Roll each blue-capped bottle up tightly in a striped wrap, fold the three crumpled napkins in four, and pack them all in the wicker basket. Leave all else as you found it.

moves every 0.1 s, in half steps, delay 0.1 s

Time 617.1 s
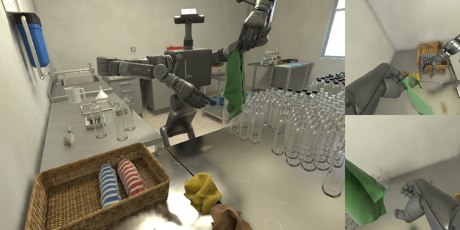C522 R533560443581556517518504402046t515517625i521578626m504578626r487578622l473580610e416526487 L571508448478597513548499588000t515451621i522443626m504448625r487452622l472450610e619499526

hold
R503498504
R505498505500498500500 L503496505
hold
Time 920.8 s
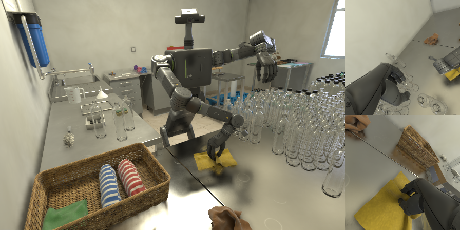C522 R552646453497600499406497465000t518547620i522561625m504559624r487555622l472557609e507569473 L614552487500600500484500599031t515476625i521430626m504430626r487429621l472427609e657517575

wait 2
R498492500500500498500
R498484500
R498474498501498496500
R498468498503498493500
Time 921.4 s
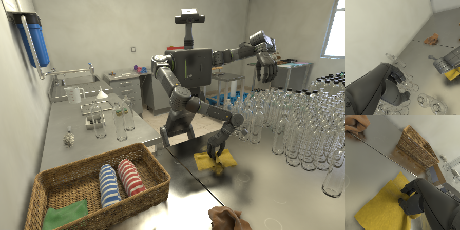C522 R552644453498600499406497465000t518547620i522561625m504559624r487554622l472556609e506568473 L615552487500600500484500599031t515476625i521430626m504430626r487429621l472427609e657517575

R495464497503498493500i498482494
R495460497501496496500
R497456495501496496500i498482493m501493497
R496458493501496496500t501520491r500499500l500499500e487472484
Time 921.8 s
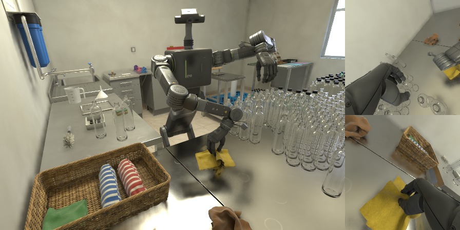C522 R552637452502600500407502463000t517546621i521560626m504558624r487554622l472556609e502565470 L614552487500600500484500599031t515476625i521430626m504430626r487429621l472427609e657517575

R496458491502496498500t501520490
R494458491502494498500i499482493
R494458491502494498500
R494458489502494498500
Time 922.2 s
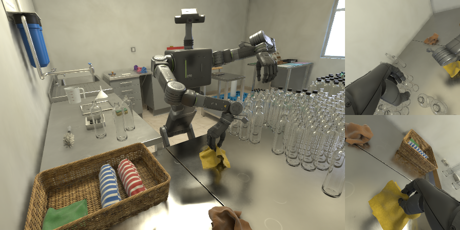C522 R552629450504600501409504460000t517547621i520561626m504558624r487553622l472555609e499560467 L615552487500600500484500599031t515476625i521430626m504430626r487429621l472427609e657517575

R495460487502492498500
R493460485502492498500
R491462486502492498500
R493460485500492498500
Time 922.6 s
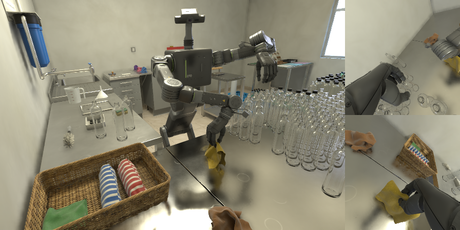C522 R551621447505600503411506455000t517547621i520561626m504558624r487553622l472555609e496555464 L614552487500600500484500599031t515476625i521430626m504430626r487429621l472427609e657517575

R493462485500490498500e487460488
R493460483500490500500e489448488
R491464484500490500500e490458490
R491468486500490500500e491476494
